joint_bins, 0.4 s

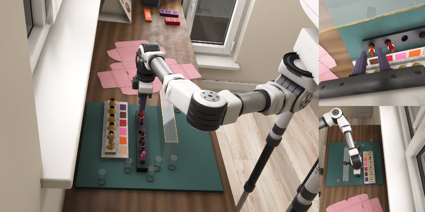R joints -33 97 95 108 86 83 105, 690 -167 890, 1 1 -100, 0 100 1, 26. Torso joints 635. Base. Camera 803 848 1723, -14 -76 -63, -99 7 13

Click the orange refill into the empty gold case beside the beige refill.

129 123 135 127 135 123 127 60 128 128 128 128
